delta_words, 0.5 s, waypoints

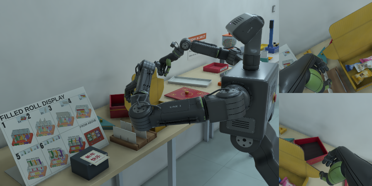R 117 509 1745, -25 92 -29, -77 0 64, 22, tips 15 28 124, 21 66 126, 4 65 125, -12 66 122, -28 68 109. L -33 537 1396, 12 98 15, 79 -1 -62, 23, tips 15 -27 123, 21 -64 124, 4 -66 125, -12 -66 122, -27 -68 110. Base. Camera 740, -2 34 94, 100 5 0

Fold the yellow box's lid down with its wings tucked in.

R tipaway 0 close 1t501500499i500500499m500500500r500500500l500501500 L left 68 up 20 away 72 tipaway 8 cw 1 tipright 6 close 1t500499501i500500500m500500500r500500500l500500500 B500500500
